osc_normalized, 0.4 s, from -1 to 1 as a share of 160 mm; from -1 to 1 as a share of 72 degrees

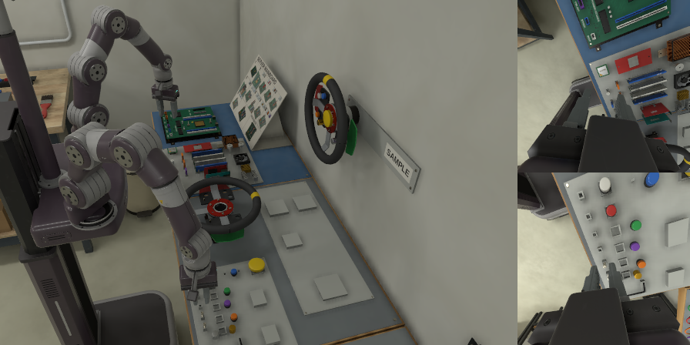R 315 -435 944, 0 2 -100, 99 -12 0, 20. L 333 391 1063, 1 0 -100, 87 -50 1, 46. Base. Camera 247 -1178 1951, 23 76 -61, 96 -28 2

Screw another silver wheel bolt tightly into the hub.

[-0.018, -0.063, -0.127, -0.004, 0.000, 0.061, 0.58, 0.000, -0.002, 0.001, 0.000, 0.000, 0.000, 0.02, 0.000, 0.000, 0.000]
